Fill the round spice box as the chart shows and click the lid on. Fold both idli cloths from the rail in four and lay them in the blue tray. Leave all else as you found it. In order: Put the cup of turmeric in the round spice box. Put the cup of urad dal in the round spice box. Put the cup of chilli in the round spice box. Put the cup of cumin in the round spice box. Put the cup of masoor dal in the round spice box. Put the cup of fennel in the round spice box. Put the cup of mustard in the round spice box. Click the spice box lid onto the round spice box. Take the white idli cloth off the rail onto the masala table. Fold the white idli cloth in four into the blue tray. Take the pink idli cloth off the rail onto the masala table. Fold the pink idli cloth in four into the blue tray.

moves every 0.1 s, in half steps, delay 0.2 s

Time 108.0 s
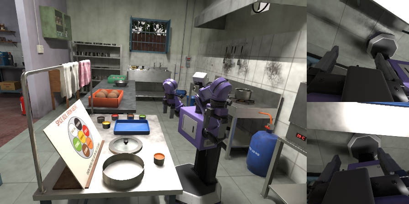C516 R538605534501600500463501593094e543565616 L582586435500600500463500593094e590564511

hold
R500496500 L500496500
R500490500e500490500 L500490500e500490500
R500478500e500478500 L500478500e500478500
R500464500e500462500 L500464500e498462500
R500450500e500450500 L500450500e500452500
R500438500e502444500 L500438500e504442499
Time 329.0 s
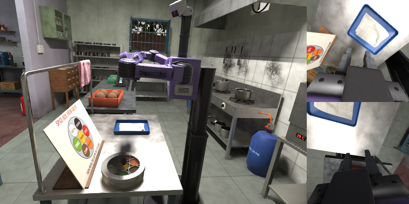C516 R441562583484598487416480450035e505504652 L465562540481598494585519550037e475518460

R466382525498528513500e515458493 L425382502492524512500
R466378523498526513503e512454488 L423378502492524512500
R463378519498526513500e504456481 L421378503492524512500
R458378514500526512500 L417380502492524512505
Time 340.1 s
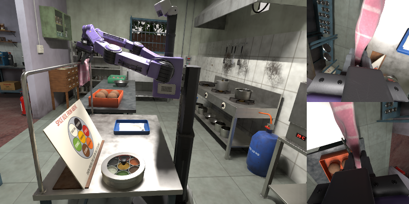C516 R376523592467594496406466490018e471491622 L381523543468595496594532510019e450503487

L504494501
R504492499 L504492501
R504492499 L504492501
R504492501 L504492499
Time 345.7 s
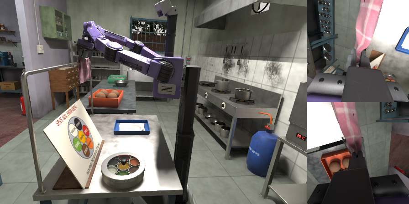C516 R378518592466594496407466490002e472489623 L383518543468595496594532510012e451500488

R513468502 L513470502
R515466501 L515466501
R517462503 L516462501
R519460503 L518458501
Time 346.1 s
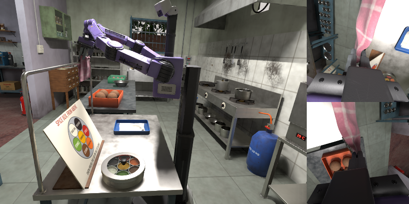C516 R379514592466594496407466490002e473487622 L385514543468595496594532510012e452499488

R523454502499500504500 L523454502501500504500
R525450501499500506500 L525450501499500506500
R529442501500500508500e522480520 L529442501500500510500
R531436502500500510500 L533436502500500510500
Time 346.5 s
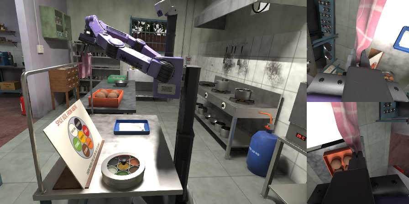C516 R382508593466594496407466490002e475484623 L387508544468595496594533510012e453495489

R535430503498500511500 L537432503498500513500
R540430505498500513500 L542430504498500513500
R547434503498500513500 L545436504499500515500
R552442504498500513500 L552442504499500515500
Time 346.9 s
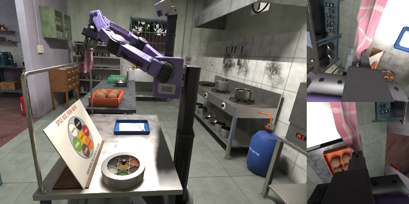C516 R386499593461592496409461490002e479481626 L392499544462593496592538510012e455490487

R560458505498500511500 L556458504498500513500
R564474504499502506500 L562474504500502508500
R574490504498504502500e549494554 L567490501499504504500
R582500501500506500500e551496551 L573500500500506500500
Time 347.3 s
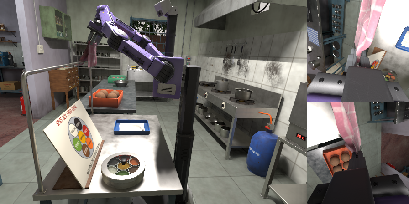C516 R394489594454589495412454490002e486476632 L399489545455589495589545510012e458484484

R587506498500508498500e550496547 L575504496499508496500
R589510495501508496500e548494540 L572510494501508494500
R582516492500510492500 L563516490500510492500
R575524490500510490500 L555524488500510490500
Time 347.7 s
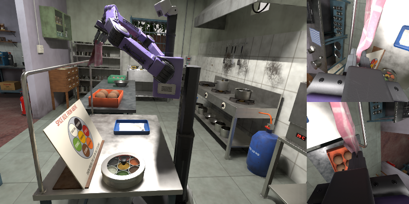C516 R406488594453588496412452493002e494475640 L410488545453588496588547507012e460480478

R565536488500512488500 L546534487500512490500
R557542487500512488500 L538542487500512490500
R548546485500510490500 L532546486500510490500e489524463
R544546483500510490500 L528546485500510490500e488528468
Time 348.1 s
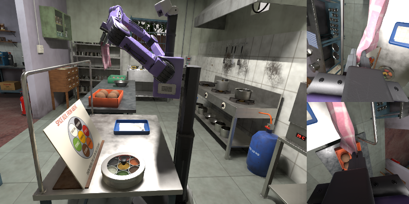C516 R418491593456590498410456498002e500474645 L420491544456590499590544503012e461479471

R536544485500508492500 L522544486500508492500
R530540486501508494500 L518540486499508494500
R522536488501506494500 L512534488499506494500
R519530490 L508528490
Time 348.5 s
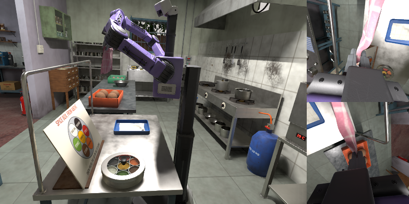C516 R425498591460592501408460503002e503474647 L424498541461592501592539498012e459483466

R513520493 L505520493
hold
hold
L502500500
